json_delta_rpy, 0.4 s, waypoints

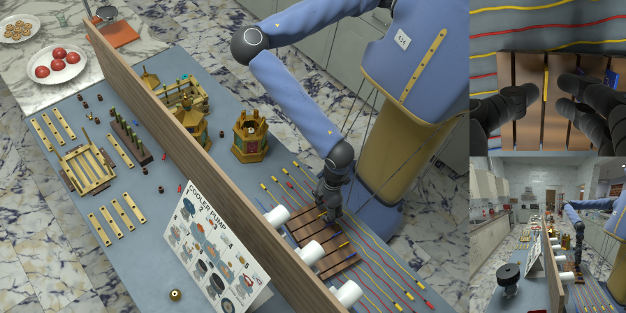R 561 165 886, 0 6 -100, 8 100 6, 18, tips 0 -21 177, 15 19 178, -15 20 178. Base. Camera 1185 537 2202, -30 -47 -83, -85 53 0

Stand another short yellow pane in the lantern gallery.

{"arm": {"position": {"x": -0.5, "y": -0.5, "z": -25.5}, "rotation": {"roll": 0.0, "pitch": 0.1, "yaw": -0.4}, "thumb": {"thumb_x": 0.0, "thumb_y": 0.3, "thumb_z": 0.0}, "index": {"index_x": 0.0, "index_y": -0.3, "index_z": -0.1}, "middle": {"middle_x": 0.0, "middle_y": 0.1, "middle_z": -0.1}}, "base": {"forward": 0.0, "left": -0.1, "turn_left": 0.0}}
